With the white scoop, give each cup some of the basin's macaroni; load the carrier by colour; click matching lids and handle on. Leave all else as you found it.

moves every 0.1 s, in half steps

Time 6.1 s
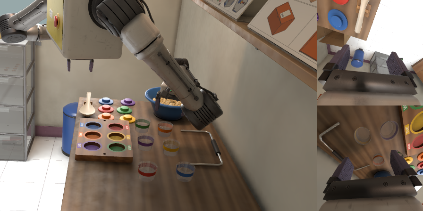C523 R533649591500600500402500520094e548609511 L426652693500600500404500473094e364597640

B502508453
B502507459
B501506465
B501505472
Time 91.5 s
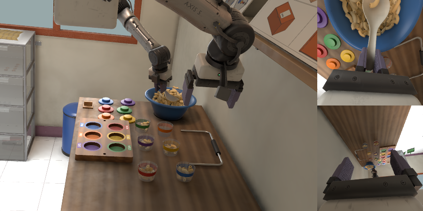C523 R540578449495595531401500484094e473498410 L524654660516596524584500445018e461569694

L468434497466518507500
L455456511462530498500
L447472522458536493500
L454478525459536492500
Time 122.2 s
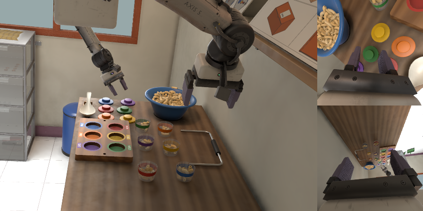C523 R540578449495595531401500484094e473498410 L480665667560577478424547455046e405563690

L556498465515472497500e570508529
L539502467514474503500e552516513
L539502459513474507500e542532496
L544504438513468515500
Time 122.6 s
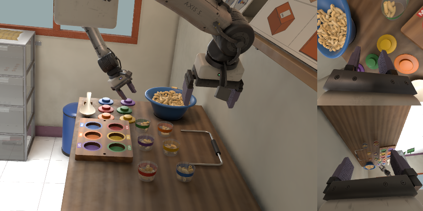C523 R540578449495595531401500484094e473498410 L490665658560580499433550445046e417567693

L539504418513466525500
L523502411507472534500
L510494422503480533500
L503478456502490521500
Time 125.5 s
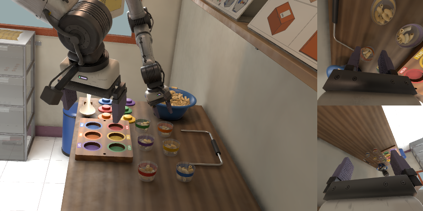C523 R480578419509595530405500531094e403498415 L528661609541591494411538473046e489580681

L509518537503492525540
L518528561504490540540
L519536575504486550540
L519546565503486544537
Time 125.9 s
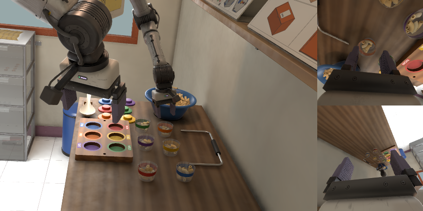C523 R480578419509595530405500531094e403498415 L531667621515599498407513466058e497575683

L512554543502490531500
L500554518500496518500
L499542506
L500522500
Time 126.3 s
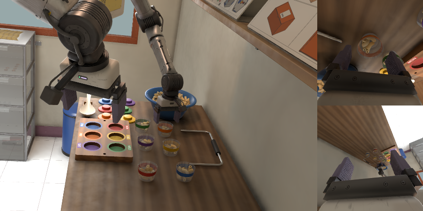C523 R480578419509595530405500531094e403498415 L533677627500600500407499462086e500578680

hold
hold
L500516502500500500497
L500530502500500500496
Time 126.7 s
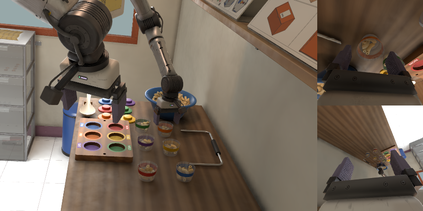C523 R480578419509595530405500531094e403498415 L533680627500600500407500462086e499579679

L498534500
L500530498500500498497
L500518500
L500506500500500500497
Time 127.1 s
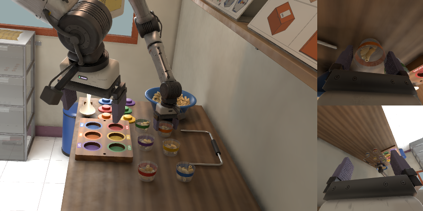C523 R480578419509595530405500531094e403498415 L533686627500600500407500462079e499583676

hold
L500500500500500500497
hold
L500500500500500500497
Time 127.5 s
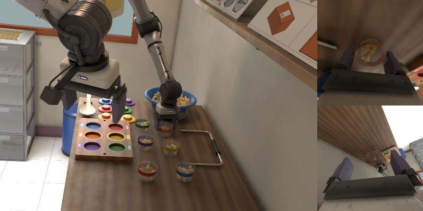C523 R480578419509595530405500531094e403498415 L532686627500600500407500462073e499583676

hold
L500500500500500500497
hold
hold
L500500500500500500497
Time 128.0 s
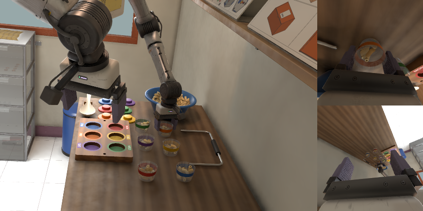C523 R480578419509595530405500531094e403498415 L533686627500600500407500462068e499583676

hold
hold
L500478500
L500456500
L500432502
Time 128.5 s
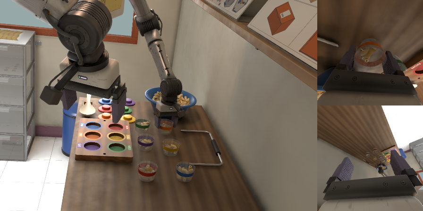C523 R480578419509595530405500531094e403498415 L533681627500600500407500462067e499580678

L491418496
L466422485
L438438473
L416466462
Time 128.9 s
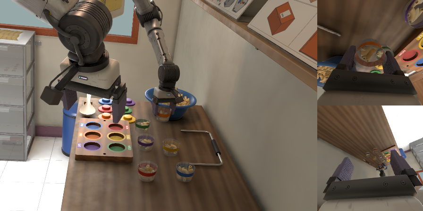C523 R480578419509595530405500531094e403498415 L528667625500600500407500462067e498572685

L405490456
L399500453
L399502455
L403500455
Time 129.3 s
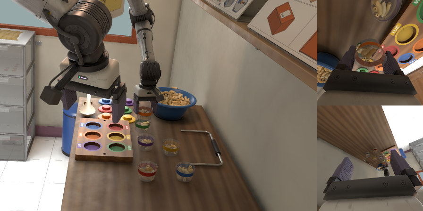C523 R480578419509595530405500531094e403498415 L505664615500600500407500462067e490577684

L403500455
L401500455
L401500455e454536474
L403500455
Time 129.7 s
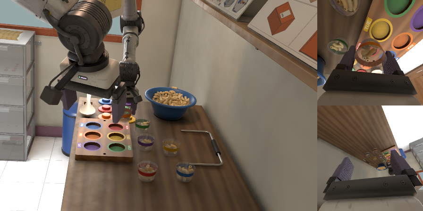C523 R480578419509595530405500531094e403498415 L483664605500600500407500462067e480584680

L403502455
L401502455
L408508459
L437530471
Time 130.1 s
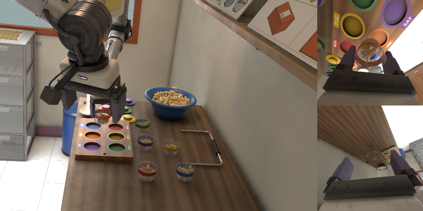C523 R480578419509595530405500531094e403498415 L463665595500600500407500462067e467591673

L463552482
L487554493
L496542499
L500522500
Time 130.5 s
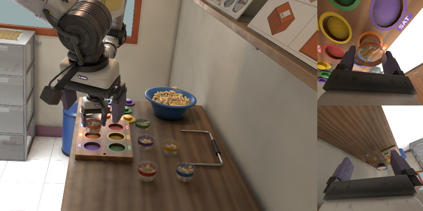C523 R480578419509595530405500531094e403498415 L458675593500600500407500462067e463595667

L502506500
hold
hold
L500514502
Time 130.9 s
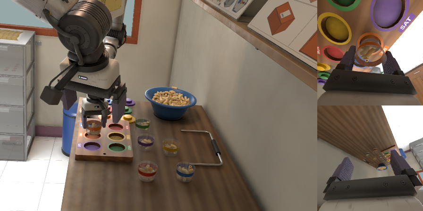C523 R480578419509595530405500531094e403498415 L458676593500600500407500462067e463595667

L500528502
L500530502
L500526502500500500511e506508489
L500516500
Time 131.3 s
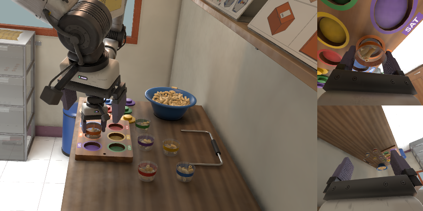C523 R480578419509595530405500531094e403498415 L458682594500600500407500462067e464597665

hold
hold
hold
hold
hold
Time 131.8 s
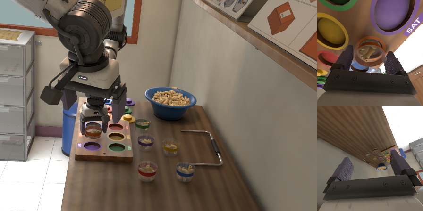C523 R480578419509595530405500531094e403498415 L458683593500600500407500462078e464597665

hold
L500480500
L502460500
L516446501
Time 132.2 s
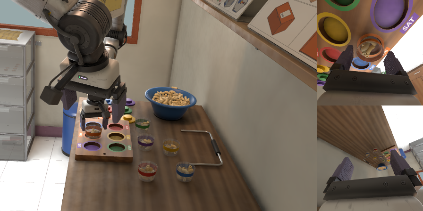C523 R480578419509595530405500531094e403498415 L458677593500600500407500462078e464596667

L535442499500500500508
L566458497
L593484497
L605498495
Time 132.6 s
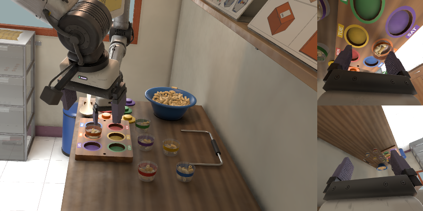C523 R480578419509595530405500531094e403498415 L474670593500600499407500462086e471594669

L605500495
L603498497
L605498497e563500491
L605498495
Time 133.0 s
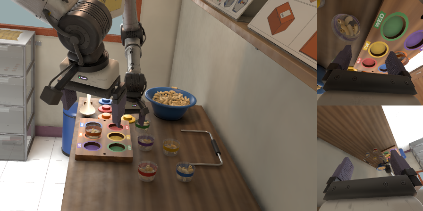C523 R480578419509595530405500531094e403498415 L494669592500600500407500462086e484594668

L599502496
L578520496
L556538497
L527542497
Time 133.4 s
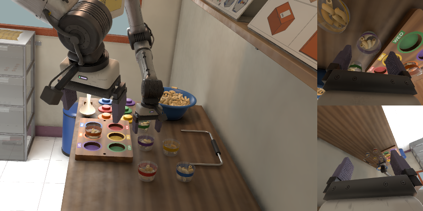C523 R480578419509595530405500531094e403498415 L511673591500600500407500462086e492596664

L508536500
L500522502
hold
hold
hold
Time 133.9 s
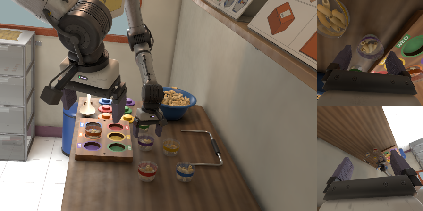C523 R480578419509595530405500531094e403498415 L512678591500600500407500462086e492597662

L498516500500500500497
L498530502500500500496
L498534502
L498530500
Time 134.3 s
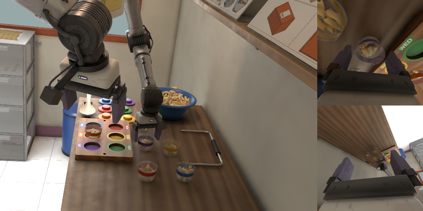C523 R480578419509595530405500531094e403498415 L512684592500600500407500462085e491598661

L500518500
L500506500500500500497
hold
L500500500500500500497
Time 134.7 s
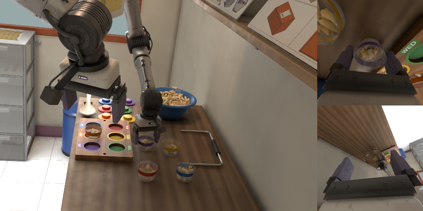C523 R480578419509595530405500531094e403498415 L512686592500600500407500462079e491599660

hold
L500500500500500500497
hold
L500500500500500500497
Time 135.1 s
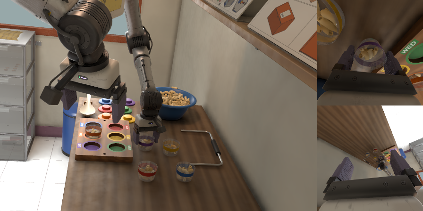C523 R480578419509595530405500531094e403498415 L512686592500600500407500462073e491599660

hold
L500500500500500500497
hold
L500500500500500500497
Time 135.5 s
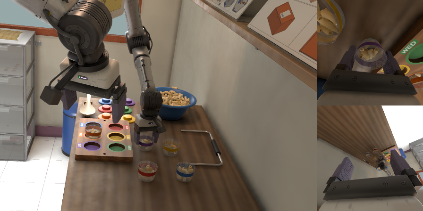C523 R480578419509595530405500531094e403498415 L512686592500600500407500462068e491599659

hold
hold
hold
L500480500
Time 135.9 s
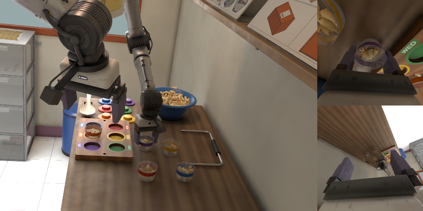C523 R480578419509595530405500531094e403498415 L512686592500600500407500462067e491599659

L500458500
L498434500
L492420498
L472422488
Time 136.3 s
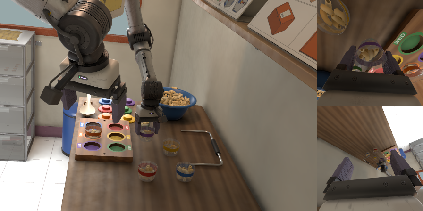C523 R480578419509595530405500531094e403498415 L511673591500600500407500462067e492595665

L447436479
L421464469
L408486463
L402498459
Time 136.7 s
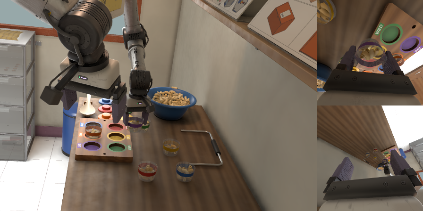C523 R480578419509595530405500531094e403498415 L499664586500600500407500462067e485597664

L404500462e455524470
L403500464
L406500462
L406504462
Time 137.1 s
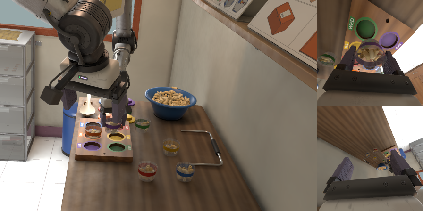C523 R480578419509595530405500531094e403498415 L478664578500600500407500462067e474602658

L411510465
L438532475
L468552487
L489552496
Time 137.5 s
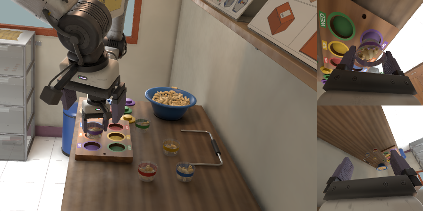C523 R480578419509595530405500531094e403498415 L462670572500600500407500462067e465606651

L496540499
L500522500
hold
hold
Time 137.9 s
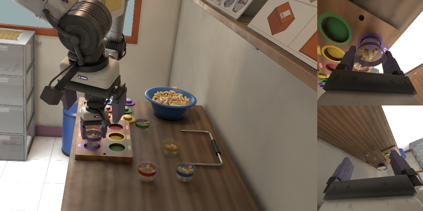C523 R480578419509595530405500531094e403498415 L461676571500600500407500462067e465606650

hold
L498514502
L498528502
L498530500
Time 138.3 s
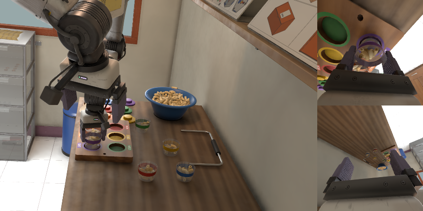C523 R480578419509595530405500531094e403498415 L461680572500600500407500462067e465607649

L500526500500500500512
L500516500
hold
hold
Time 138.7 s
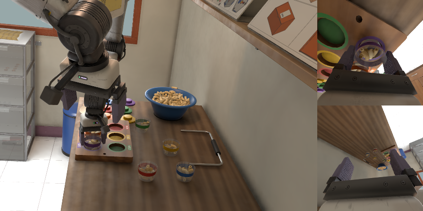C523 R480578419509595530405500531094e403498415 L461682571500600500407500462077e465607648

hold
hold
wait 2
L500480500e507498506
L502460498
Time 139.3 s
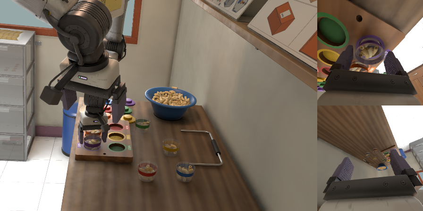C523 R480578419509595530405500531094e403498415 L461679571500600500407500462079e465607648

L514444493
L528442481500500500508
L556460465
L577484453
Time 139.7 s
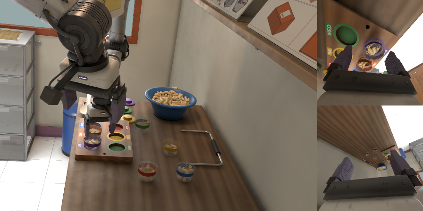C523 R480578419509595530405500531094e403498415 L469670566500600499407500462087e469607648

L587496444
L589498445
L589498447e554514446
L587498446e556512444
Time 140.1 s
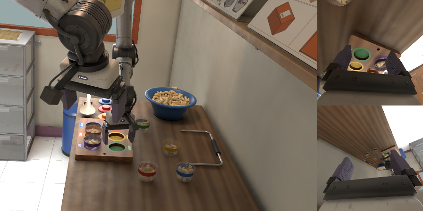C523 R480578419509595530405500531094e403498415 L488669554500600500407500462087e479611637

L587498446
L586498448
L586498448
L582502450
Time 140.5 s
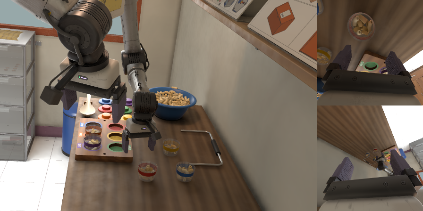C523 R480578419509595530405500531094e403498415 L505669544500600500407500462087e490612624

L566520458
L544538472
L521544488
L507536497
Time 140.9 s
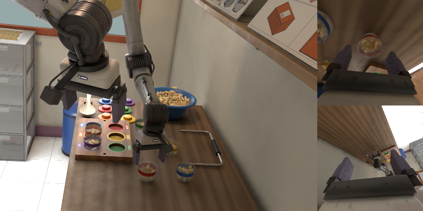C523 R480578419509595530405500531094e403498415 L515676538500600500407500462087e495612615

L500520500
hold
hold
L498500502
hold
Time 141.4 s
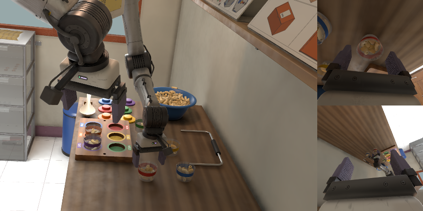C523 R480578419509595530405500531094e403498415 L515678538500600500407500462087e495612615

hold
L500516502500500500497
L500532502
L498536502
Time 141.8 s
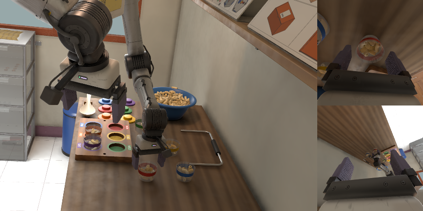C523 R480578419509595530405500531094e403498415 L515682538500600500407500462087e495612614

L500532500
L500518500
L500506500500500500497
L500500500
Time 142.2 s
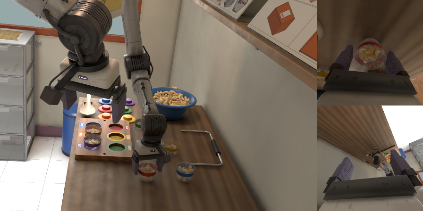C523 R480578419509595530405500531094e403498415 L515686538500600500407500462081e494613613

L500500500500500500497
hold
L500500500500500500497
hold
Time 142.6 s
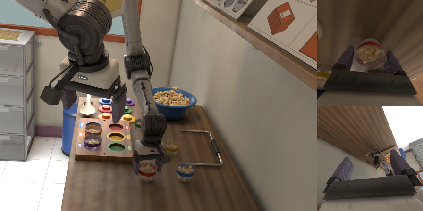C523 R480578419509595530405500531094e403498415 L515686538500600500407500462075e494613613

L500500500500500500497
hold
L500500500500500500497
hold
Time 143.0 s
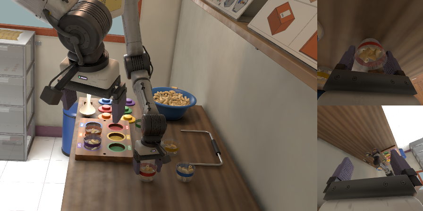C523 R480578419509595530405500531094e403498415 L515686538500600500407500462069e494613613

L500500500500500500497
hold
hold
hold
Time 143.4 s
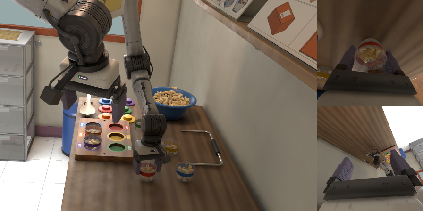C523 R480578419509595530405500531094e403498415 L515686538500600500407500462068e494613613

L500480500
L500458500
L500436502
L498422508
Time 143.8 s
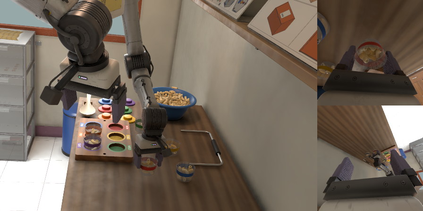C523 R480578419509595530405500531094e403498415 L515678538500600500407500462068e494612615

L488422526e505494544
L477434550e498492561
L466462575e484490578
L459486590e475488591
